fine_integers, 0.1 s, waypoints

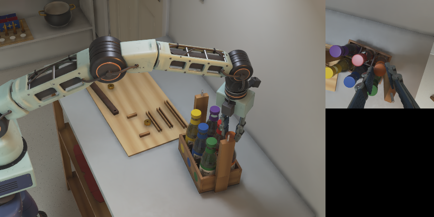R 697 -178 222, 10 6 -99, 51 -86 0, 32. Base. Camera 35 -1055 1309, 32 66 -68, 91 -41 3
69696,-17763,22183,-29952,-8172,-1696,3192,0,0,0

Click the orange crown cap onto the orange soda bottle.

69716,-17771,20603,-29875,-8165,-1787,0,-13,19,-1
